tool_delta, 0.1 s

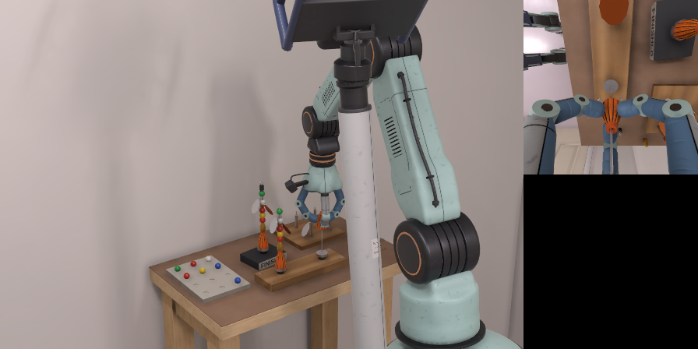R 122 825 1798, 0 100 0, -7 0 100, 17, tips 0 -16 133, 15 9 133, -15 8 133. Base. Camera 937, -1 36 93, 100 2 0

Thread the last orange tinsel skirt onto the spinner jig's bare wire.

R500500500500500500507t500496500i504502500m496502500
